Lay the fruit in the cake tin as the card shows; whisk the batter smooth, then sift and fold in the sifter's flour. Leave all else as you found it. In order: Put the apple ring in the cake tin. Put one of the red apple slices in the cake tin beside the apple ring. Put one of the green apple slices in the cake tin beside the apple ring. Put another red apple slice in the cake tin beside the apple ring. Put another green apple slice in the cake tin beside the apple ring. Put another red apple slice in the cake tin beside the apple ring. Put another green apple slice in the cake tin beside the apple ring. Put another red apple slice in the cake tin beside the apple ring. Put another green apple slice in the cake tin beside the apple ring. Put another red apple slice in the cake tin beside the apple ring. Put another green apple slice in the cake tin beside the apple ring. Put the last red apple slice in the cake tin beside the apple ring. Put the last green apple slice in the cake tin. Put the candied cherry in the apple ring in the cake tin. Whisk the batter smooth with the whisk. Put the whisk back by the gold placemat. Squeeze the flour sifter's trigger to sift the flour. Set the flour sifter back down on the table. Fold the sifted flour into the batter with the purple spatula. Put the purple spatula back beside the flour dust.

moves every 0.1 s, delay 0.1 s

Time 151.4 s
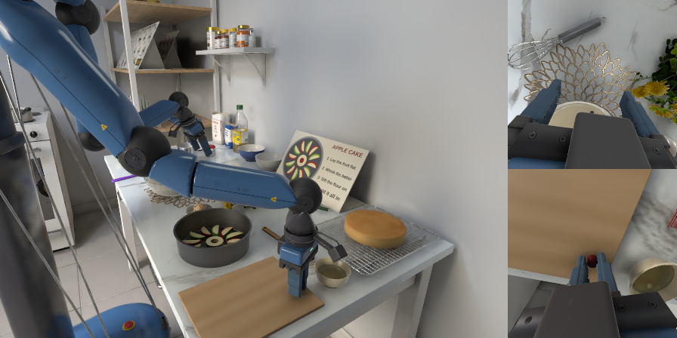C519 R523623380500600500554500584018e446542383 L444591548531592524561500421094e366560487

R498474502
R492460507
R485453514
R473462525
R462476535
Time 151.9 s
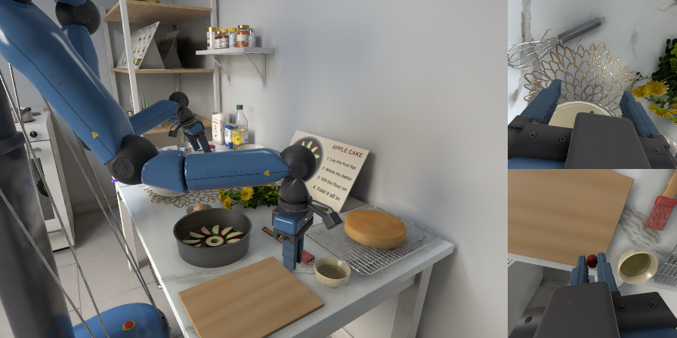C519 R518605385501600500554500584018e439547384 L445591548531592524561500421094e366560487

R457489540
R456497542
R455500543
R454501542
R454501542
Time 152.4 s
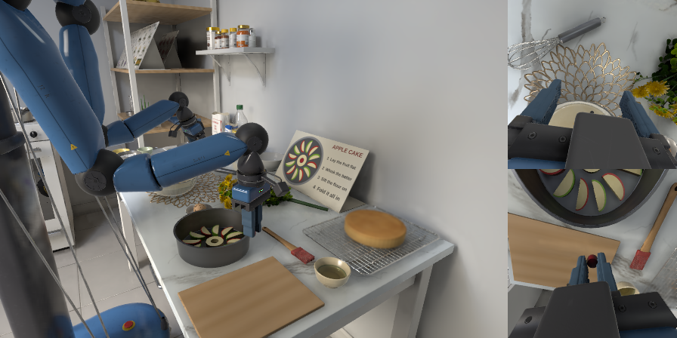C519 R495601407501600500554500584018e420556390 L444591548531592524561500421094e366560487

R455502542
R456506542
R459512539
R471518527
R484521514
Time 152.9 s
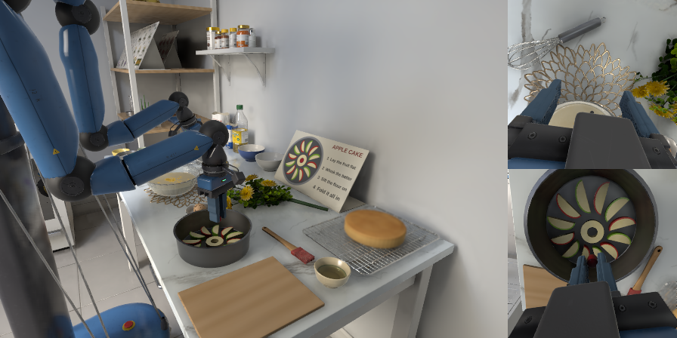C519 R472605428500600499554500584018e404559391 L444591548531592524561500421094e366560487

R494515506
R498506502
hold
hold
R501509500
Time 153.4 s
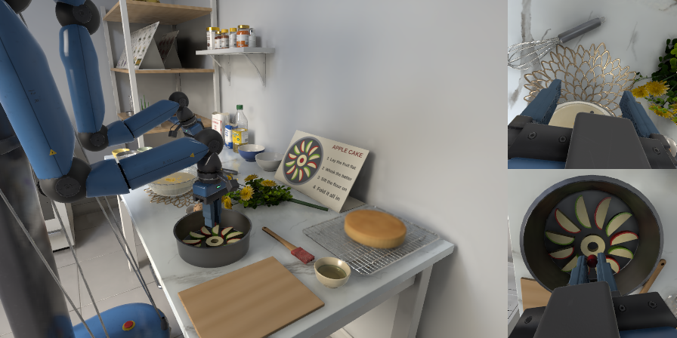C519 R470610430500600500554500584018e401560390 L445591548531592524561500421094e366560487

R502519499
R501525499
R501526500
R500520500
R500511500500500500508
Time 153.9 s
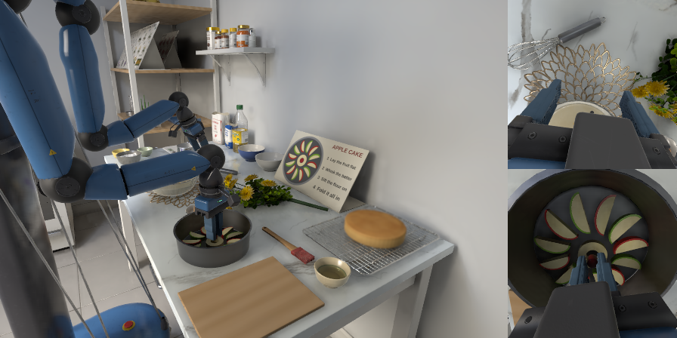C519 R470621430500600500554500584018e401560390 L444591548531592524561500421094e366560487

R500505500
R500501500
hold
hold
hold
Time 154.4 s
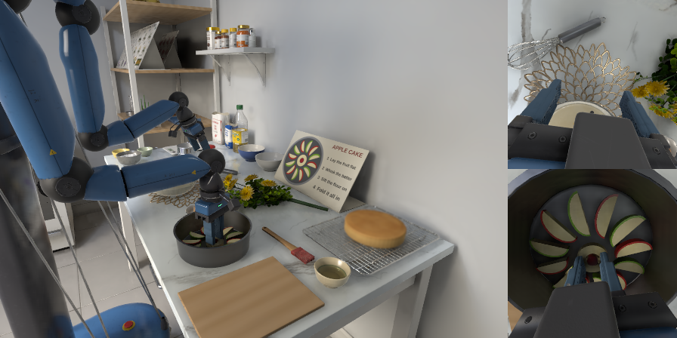C519 R470623430500600500554500584026e401560390 L444591548531592524561500421094e366560487

R500498500
R500489500
R500477500
R500465500
R501457498500503499500
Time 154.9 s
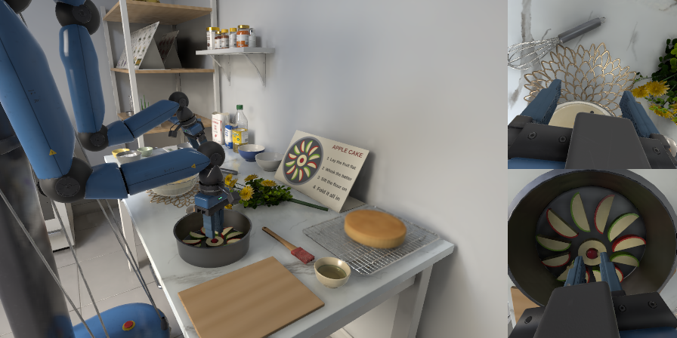C519 R470616430500600500554500584026e401560390 L444591548531592524561500421094e366560487

R506458489501514496500
R511464478502526493500
R514472472503533492500
R515478470504535491500
R515482470505535490500
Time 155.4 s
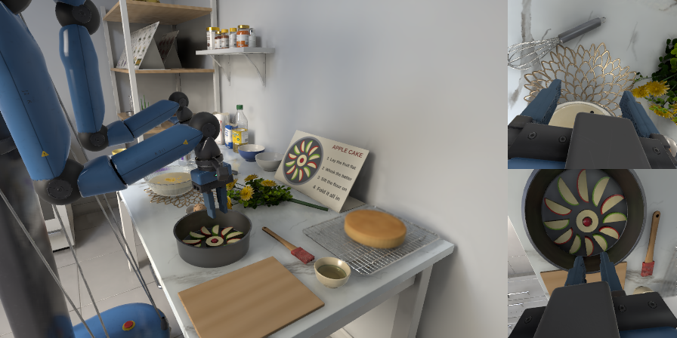C519 R475596421511599502582490556026e399560388 L444591548531592524561500421094e366560487

R516484470506535490500
R515485469507535491500
R515485469507534491500
R515486469508534490500
R514486468509534490500
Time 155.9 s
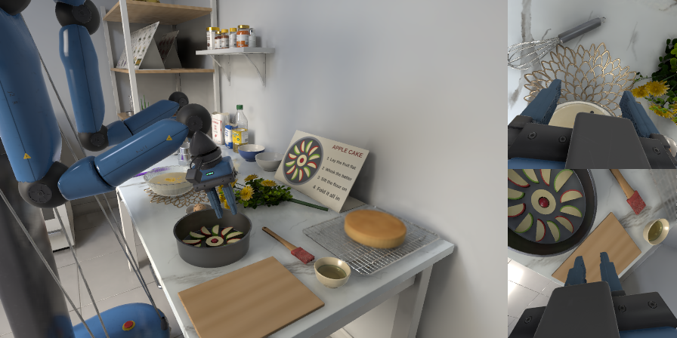C519 R484588404530595500595470491026e394560385 L444591548531592524561500421094e366560487

R514486468510533490500
R514486468511533490500
R514486468512533489500
R513486468513532489500
R513485467514531488500
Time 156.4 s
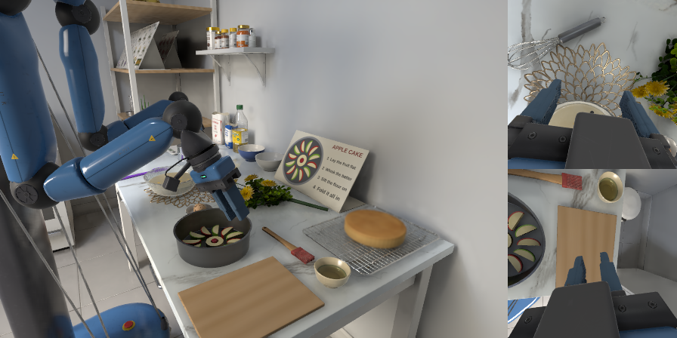C519 R491580386547588496563463431026e391560384 L444591548531592524561500421094e366560487

R513485467514531488500
R513484467515531487500
R513484466516530487500
R512485467517528487500
R512485469516526486500
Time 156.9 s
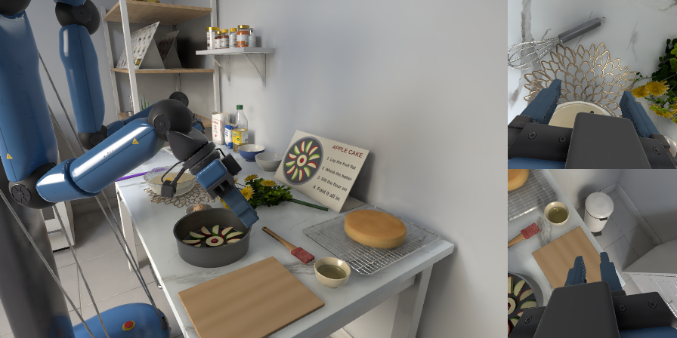C519 R498572367562577488505481402026e390560384 L444591548531592524561500421094e366560487

R509488475513520489500
R506491482509513492500
R503495491505507496500
hold
hold
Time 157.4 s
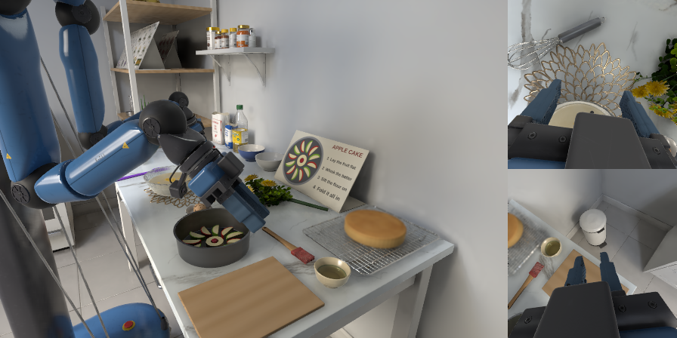C519 R502567357570570483476500403026e391560384 L444591548531592524561500421094e366560487

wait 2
B499501498
B495505493
B488511486
B482517479
B477521473
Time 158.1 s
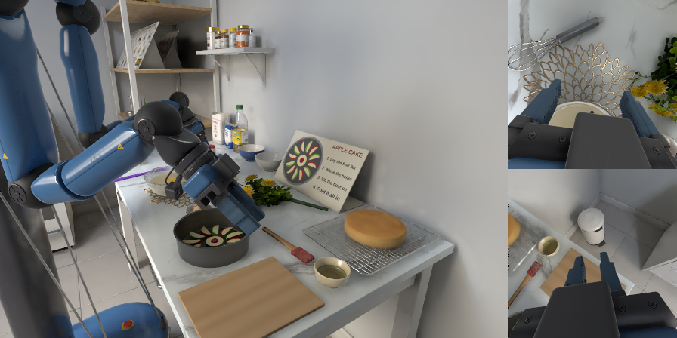C519 R499568356569570482475500403026e388560385 L445591547531592523560500420094e364560489

B473526467
B469530462
B467533458
B465535456
B464536454
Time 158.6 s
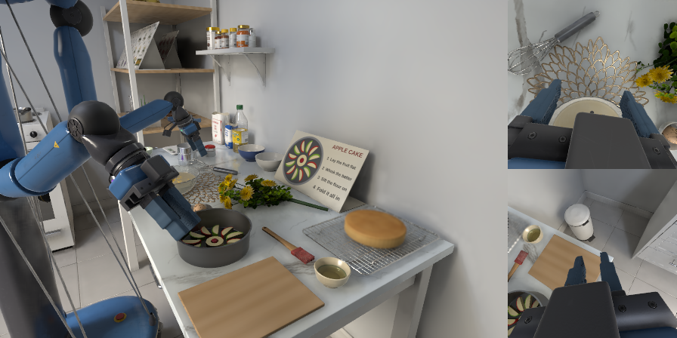C519 R469567351566570473462500407026e363560394 L441591547534592519549500413094e354560500

B463537453
B464536454
B465535455
B467532458
B470529463
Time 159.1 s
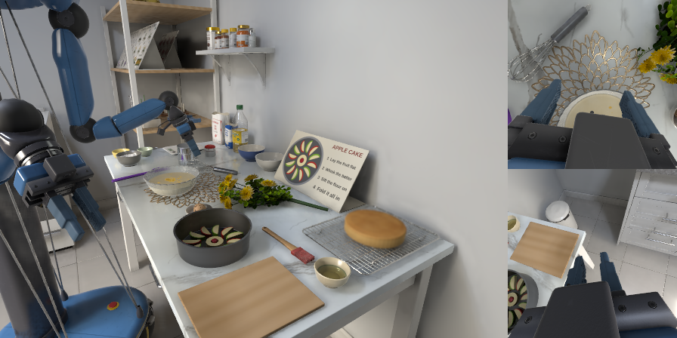C519 R429567349560570462447500416026e334560410 L436591548537592512533500405094e343560516

B474525468
B479521473
B484515480
B490509487
R501502498500500500500 B495504494
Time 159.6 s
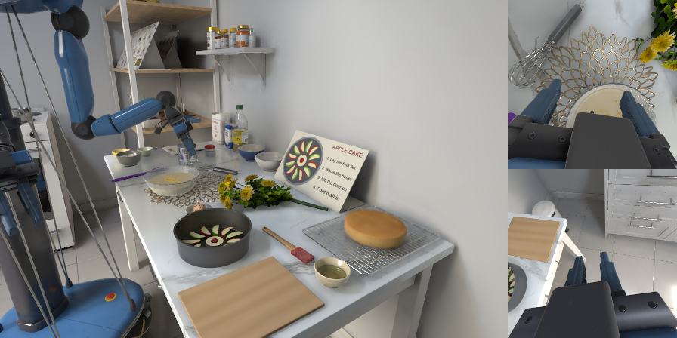C519 R404566353556570455437500422026e316560424 L434591549538592508521499402094e337560528

hold
R501501498
hold
hold
hold
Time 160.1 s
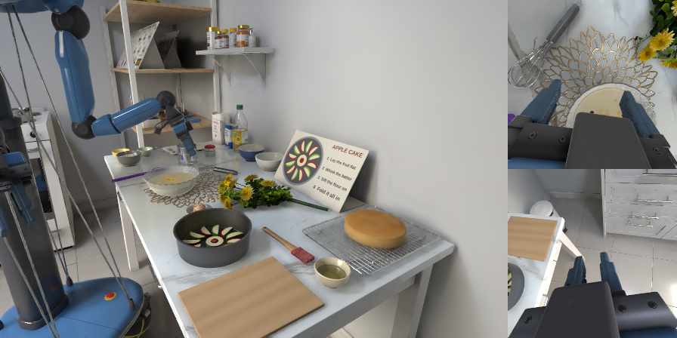C519 R402567352555570454436500423026e314560425 L434591548538592508520500402094e337560529

L508502508501502502460
L519504517502506505460
L531507527502510509460
L540510534502513512500
L544513539502516514469
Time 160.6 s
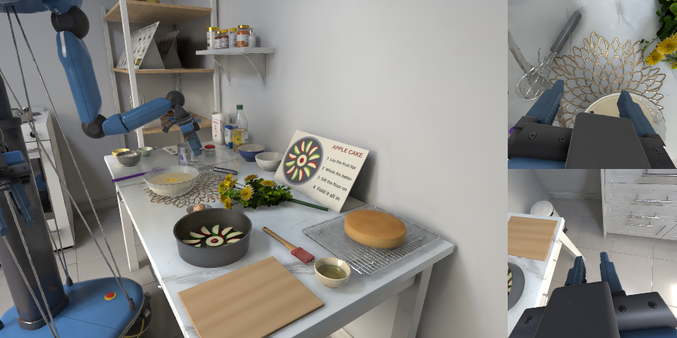C519 R401567352555570454436500423026e314560425 L441593555532595506512503401079e349560532

L541517539501517515500
L531523531500515514500
L522527523499512512500
L516529517499510511500
L509528510499506507500
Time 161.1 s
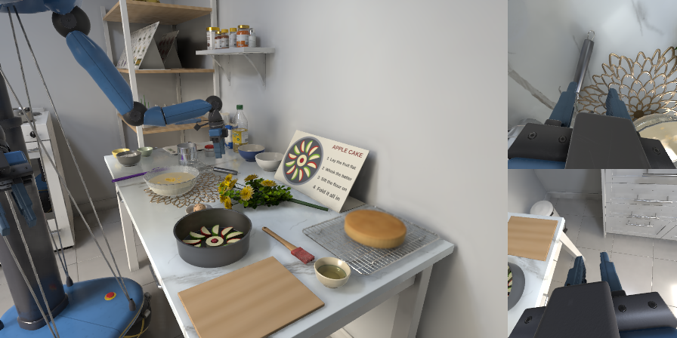C519 R402567353555570454436500423026e314560425 L461605574507600501483502402048e382549545

L503525503500503503500
L500514500
L499504500
hold
hold
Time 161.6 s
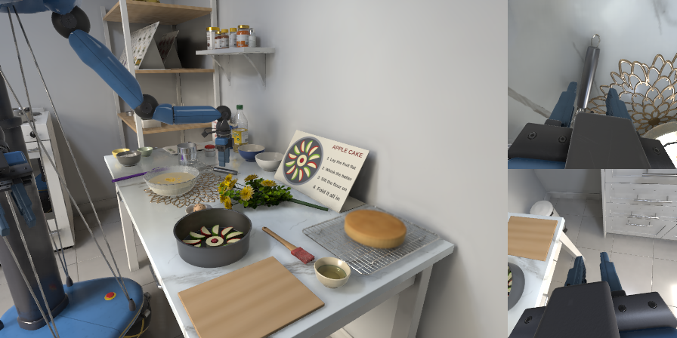C519 R402567353555570454436500423026e314560425 L463614576500600500476500403048e389544548

L500513504500501500500
L499526508500502500500
L499528507
L500523503500501499460
L500512500500500499460
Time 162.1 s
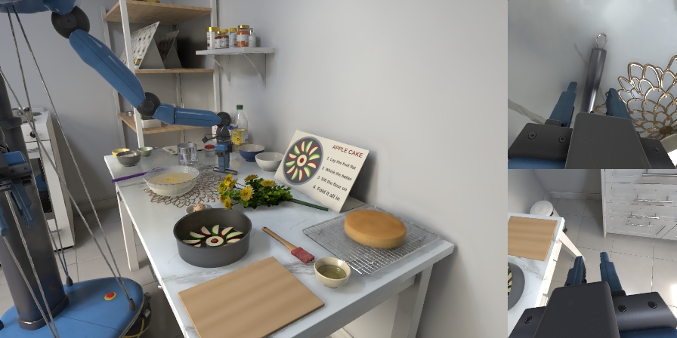C519 R402567352555570454436500423026e314560425 L463623579500600500474500403048e392542550

L499503499500500500460
hold
L500500500500500500460
hold
hold
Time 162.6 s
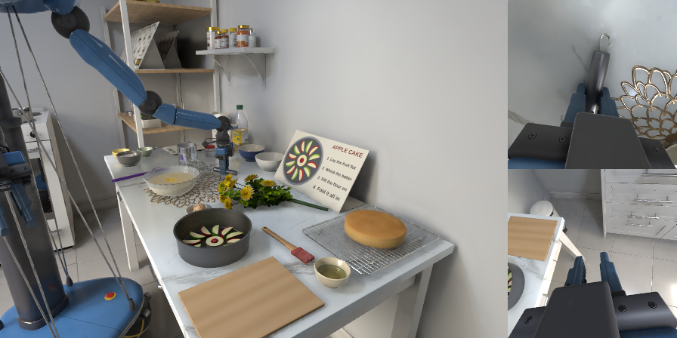C519 R402567352555570454436500423026e314560425 L463626579500600500474500403023e393541551

hold
L500498500
L500489500
L499477500501500500500
L496464496506498500500
L493455491512496500500
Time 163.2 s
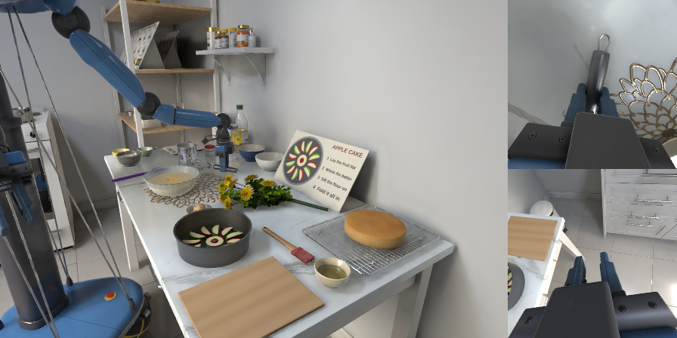C519 R402567353555570454436500423026e314560425 L463622579500600500474501403022e391543550

L490455486517493497500
L487458483522489492500
L485459481525486487500
L484458480525485481500
L482457479523485477500
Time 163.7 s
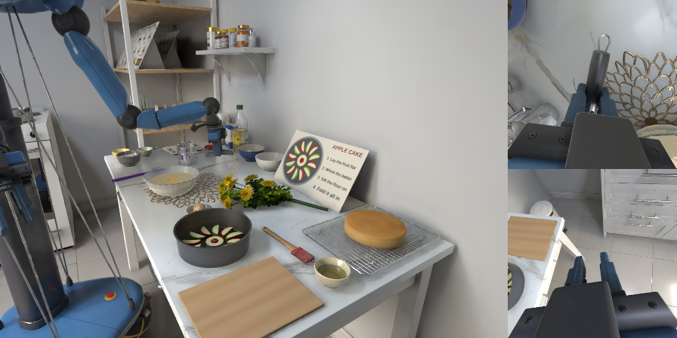C519 R402567352555570454436500423026e314560425 L457598571509593534493535407022e374554536

L480456477521486473500
L478456475518487470500
L475457472516489468500
L473459470513491467500
L471462468510494465500
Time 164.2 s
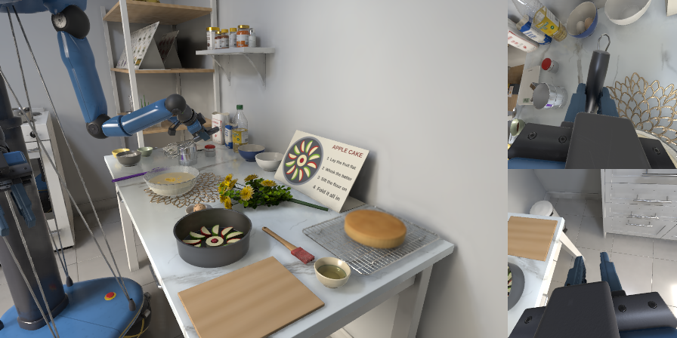C519 R402567352555570454436500423026e314560425 L445574558536562570540557428022e348560528

L469466468507497464500
L468470468504501463500
L470475470501505463500
L472482472499508465500
L478492477498510471500
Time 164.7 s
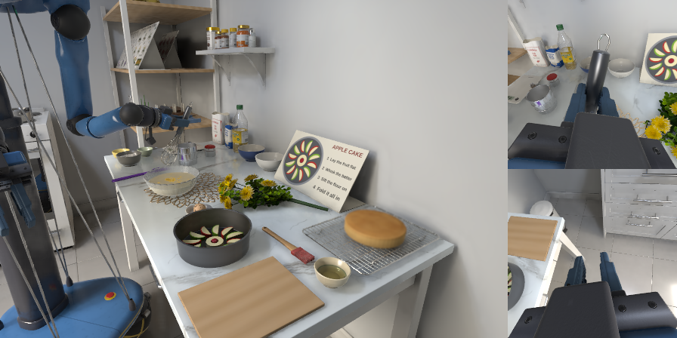C519 R402567352555570454436500423026e314560425 L428557541562521576572524434022e326559539

L487504484499509481500
L494509491499506490500
L498506496
hold
hold
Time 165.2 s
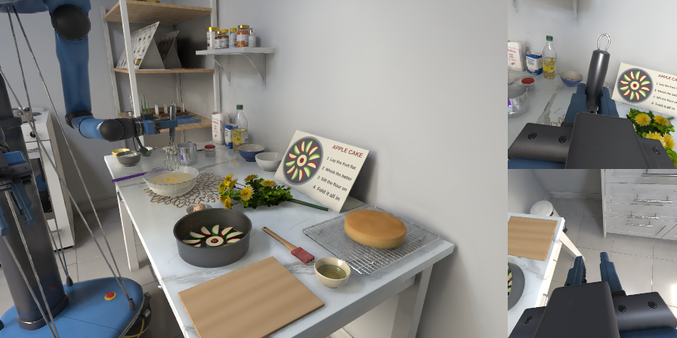C519 R402567353555570454436500423026e314560425 L421557533574501567567499426022e320556549

hold
hold
L499513498502500499500
L499526498503500497500
L499533504
L497535510501500499500
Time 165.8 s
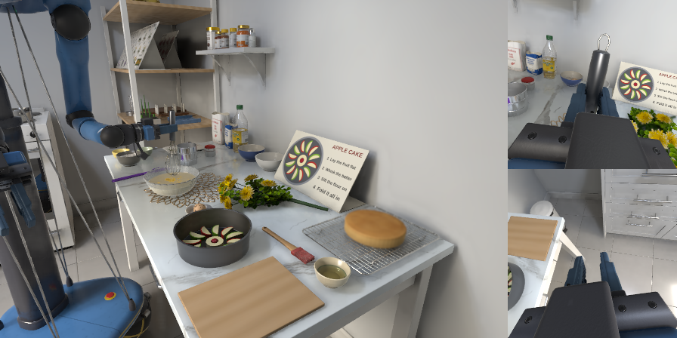C519 R402567352555570454436500423026e314560425 L421563533574498567567500426022e321556549

L488527512500500500500
L480516508499500501500
L483507494498500503500
L492503480498500503500
L506500474498499501500
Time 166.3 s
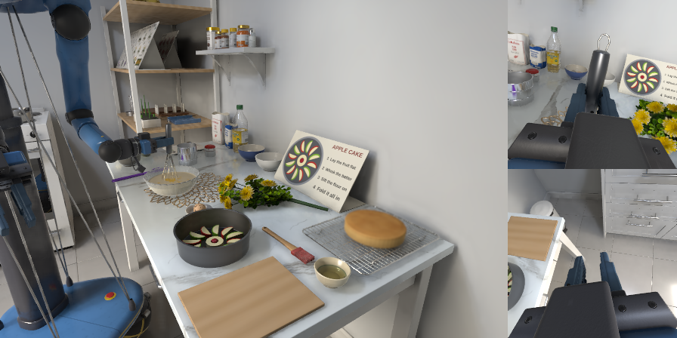C519 R402567353555570454436500423026e314560425 L415575535575499567567500425022e319555553

L519500476
L526499487501500499500
L525498500502500498500
L517499513502500498500
L507499523502501498500
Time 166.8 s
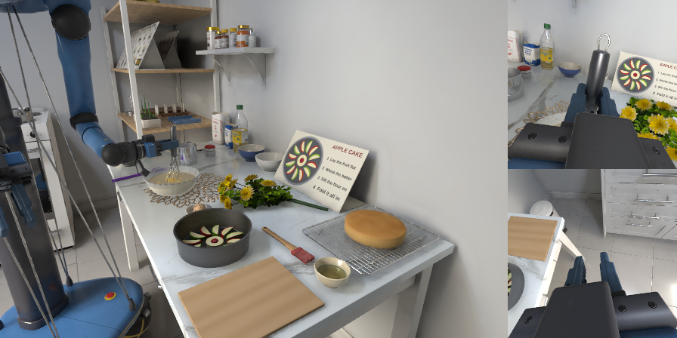C519 R402567352555570454436500423026e314560425 L424575527574499567568500426022e327558544

L493499527502501498500
L481499524
L471500516499500501500
L467500507498500503500
L471500489497500504500
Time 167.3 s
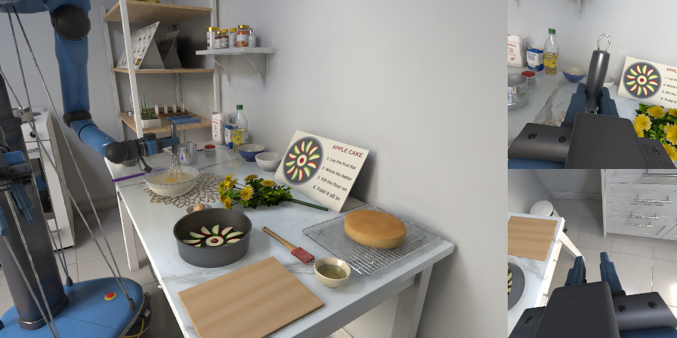C519 R402567353555570454436500423026e314560425 L419575538574496567567500426022e317555550

L481501472496499504500
L504501461
L526501458
L541499472501500499500
L545498491503501497500
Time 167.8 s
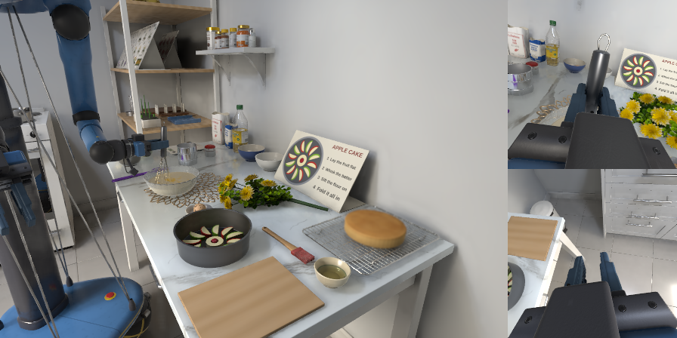C519 R402567353555570454436500423026e314560425 L415576524574503567567500426022e327557549

L536498516504501496500
L522498535504501496500
L499499545503501496500
L478499546
L463498537500500500500
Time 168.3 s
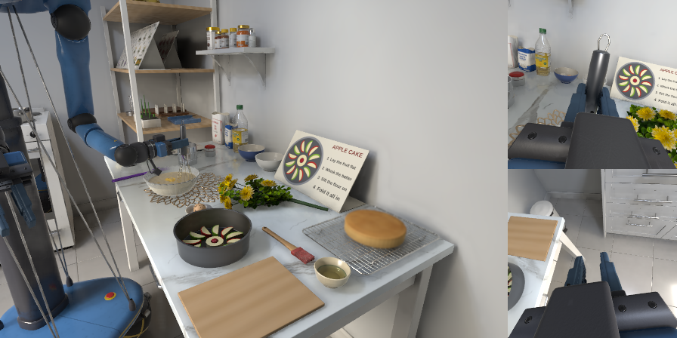C519 R402567353555570454436500423026e314560425 L430575534574494567567500426022e325558541

L457496525499499502500
L457494508498499503500
L461493492497500504500
L473496474496500504500
L487500462496499504500
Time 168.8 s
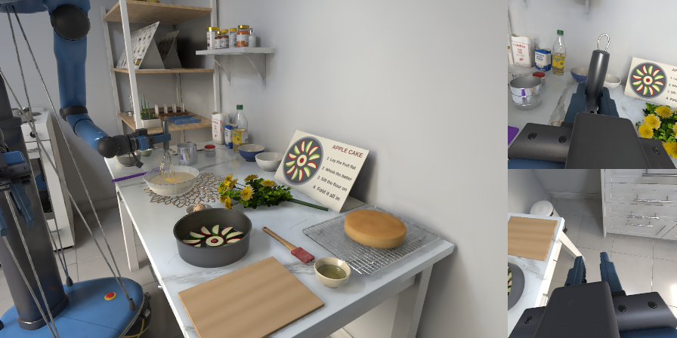C519 R401567352555570454436500423026e314560425 L409572543575499567567500425022e312551559

L504501454497499504500
L519501452
L532500458
L541499469501500499500
L545498486502501497500
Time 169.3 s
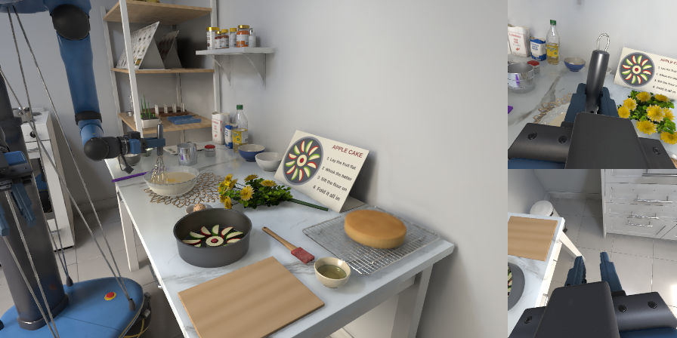C519 R402567352555570454436500423026e314560425 L413573521574505567568500426022e329558549

L544498501503501496500
L537499518504501496500
L527499531505501495500
L511498541504501495500
L496499546503500496500
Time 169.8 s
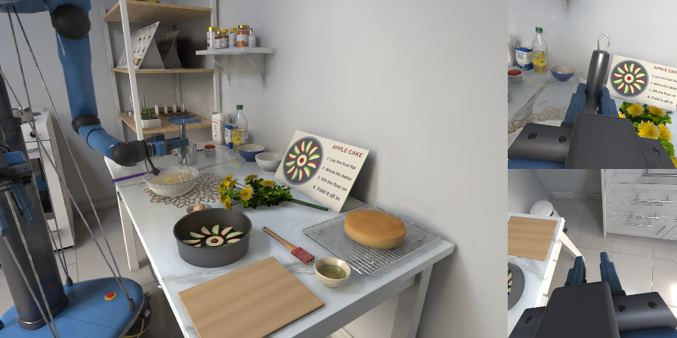C519 R402567353555570454436500423026e314560425 L434572524574495567567500426023e332560537

L480499545
L467499540
L458500527499500501500
L457500514498500502500
L473500505498500502500
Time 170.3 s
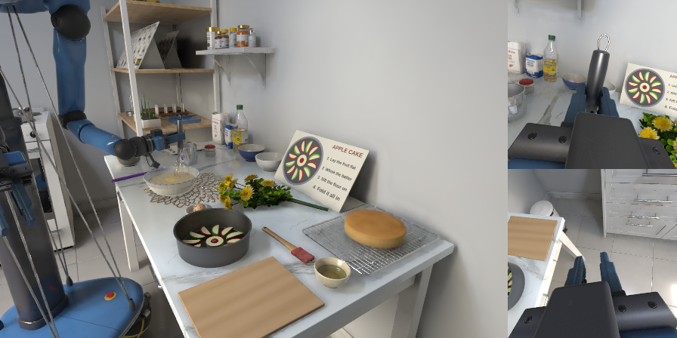C519 R402567353555570454436500423026e314560425 L423572546574492567567500426022e313555546

L491500501
hold
L501500500
L497500499
L482500491498500502500
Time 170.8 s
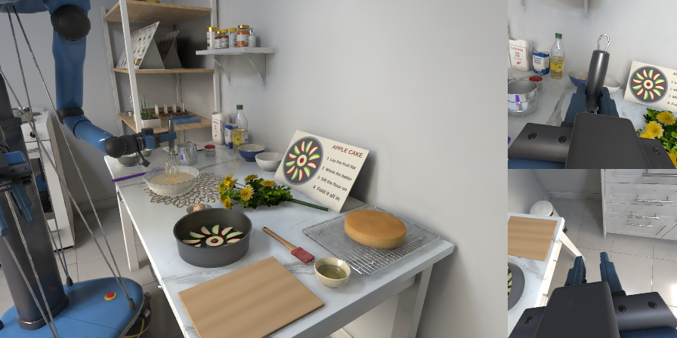C519 R402567352555570454436500423026e314560425 L416572547574495567567500426022e309552551

L469501482496500504500
L475502469496500505500
L490502457497500505500
L509501451498499504500
L524501452
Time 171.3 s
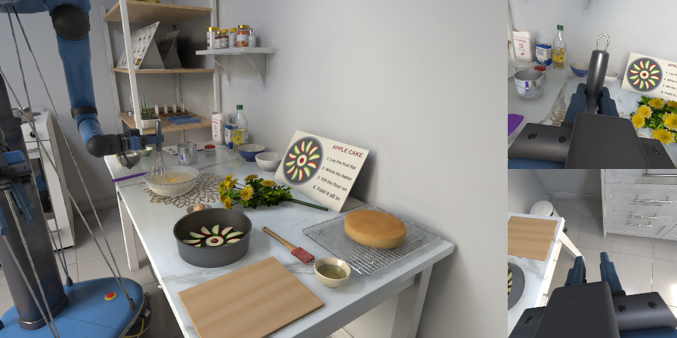C519 R401567353555570454436500423026e314560425 L406573534575503567567500425023e321553561

L537500461500500500500
L545498474501501498500
L547497493503501496500
L543499511504501495500
L528503533504501495500
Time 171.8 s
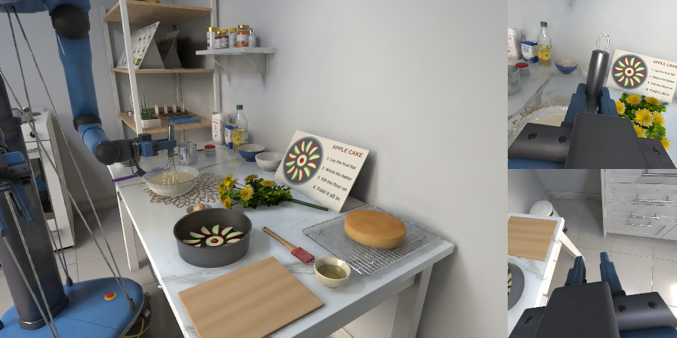C519 R402567352555570454436500423026e314560425 L426572517574501568568500426022e333560539

L510507548504501496500
L489506553503501497500
L472502549502500498500
L459499535500500500500
L451499518497500502500
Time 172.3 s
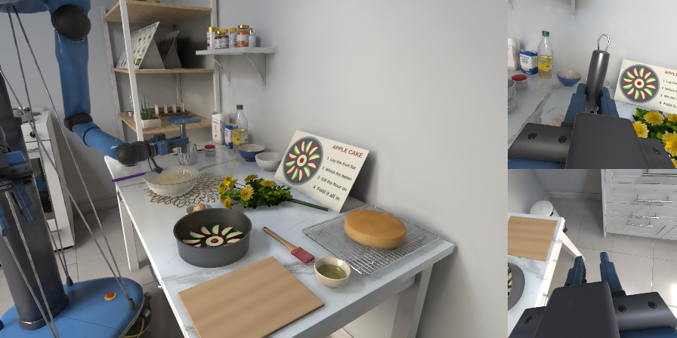C519 R402567353555570454436500423026e314560425 L428575540574492567567500426022e320557543

L455501496496500504500
L465502477496499505500
L484502461496499505500
L503501452497499504500
L523500453
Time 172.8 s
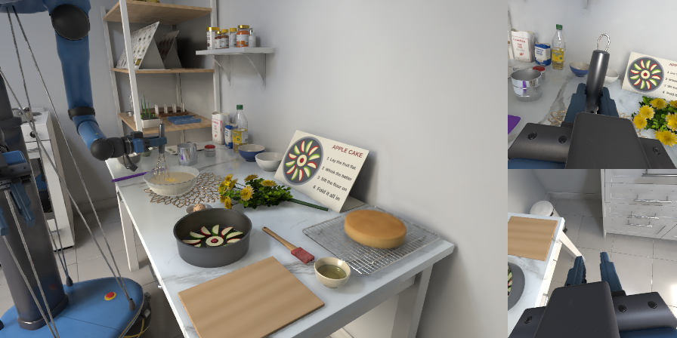C519 R401567353555570454436500423026e314560425 L408575535574502567567500425022e320553559

L538499461500500499500
L546498480502501497500
L546498500503501496500
L535499522504501496500
L521498539504501495500
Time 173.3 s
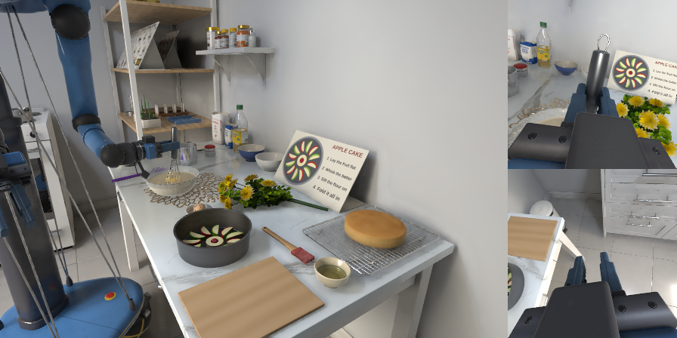C519 R402567352555570454436500423026e314560425 L428575520574499567567500426022e332560539

L504494547504501496500
L489491547503500497500
L471493541501500499500
L457497531499500501500
L452499514498500503500
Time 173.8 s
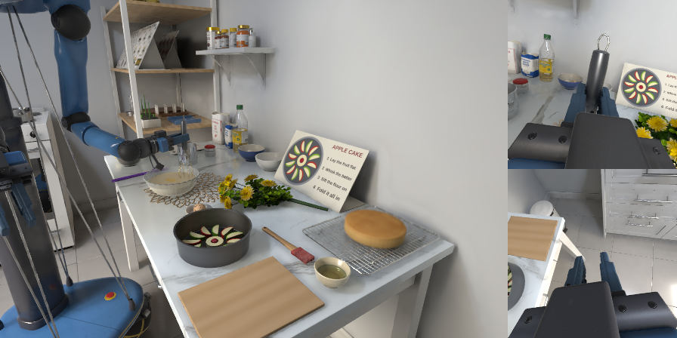C519 R402567353555570454436500423026e314560425 L428572543574492567567500426022e317556543

L454500498497500504500
L464501482496500504500
L475502469496499504500
L491503458497499505500
L506502451497499504500
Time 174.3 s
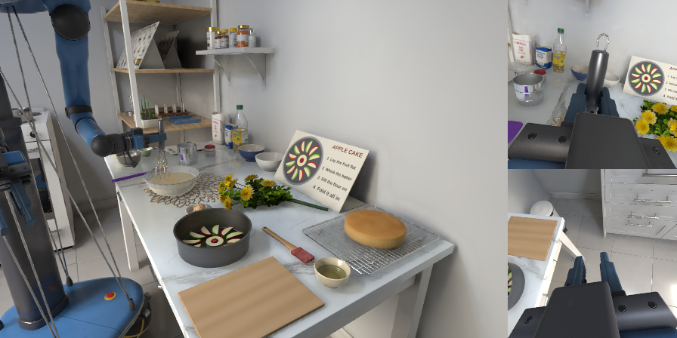C519 R401567353555570454436500423026e314560425 L406572540575501567567499425023e316551562

L522500452
L535499458
L544499473501501499500
L549499489503501497500
L544498508504501495500
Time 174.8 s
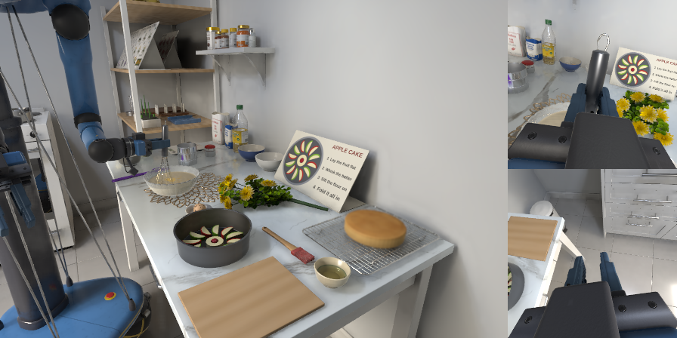C519 R402567352555570454436500423026e314560425 L420573518574504567568500426022e331559543

L536498524505501495500
L520499538504501495500
L504499546503501495500
L486499548502500496500
L470499545501500498500
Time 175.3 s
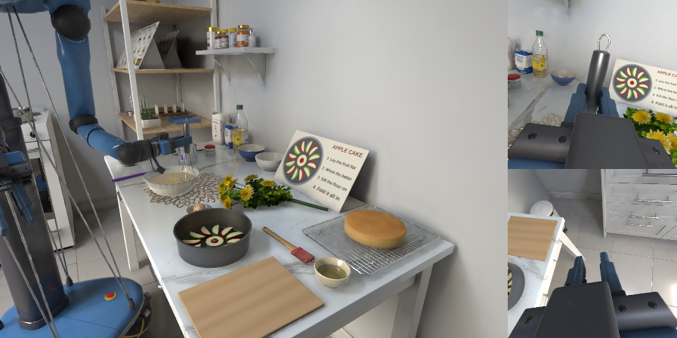C519 R402567352555570454436500423026e314560425 L435572532574493567567500426023e328559539

L458500532500500501500
L454500517498500503500
L468499508
L488499503
hold
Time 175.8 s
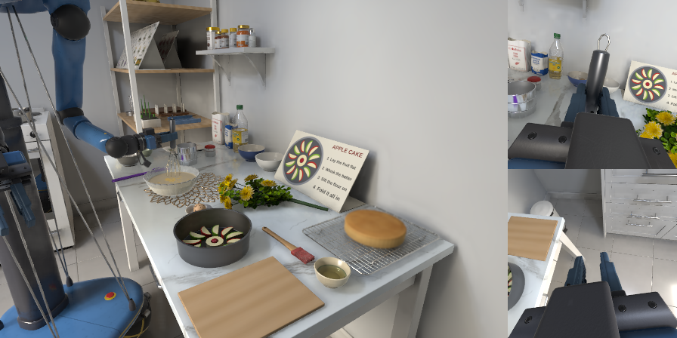C519 R401567353555570454436500423026e314560425 L416572547574495567567500425022e309552551

hold
hold
hold
hold
L482500493498500502500
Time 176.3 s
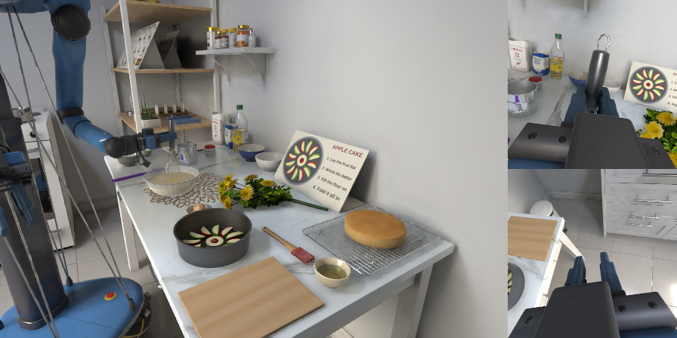C519 R402567352555570454436500423026e314560425 L416572547574494567567500426022e309552551

L467501484496500504500
L473501472496500505500
L486502463497500505500
L502502455497500504500
L518502454498499502500
